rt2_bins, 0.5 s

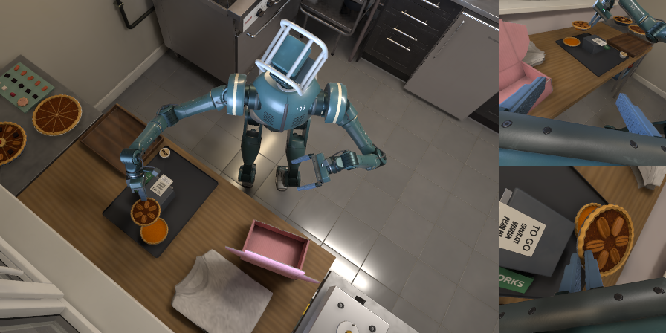R 507 -560 153, 51 13 -85, 82 22 52, 8. L 388 68 268, 22 -89 -40, -98 -20 -8, 110. Base. Camera 881 -127 1492, -38 0 -92, -9 100 4

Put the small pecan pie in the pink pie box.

0 139 226 128 130 127 165 241 128 128 128 128 128 128 0 128 128 128
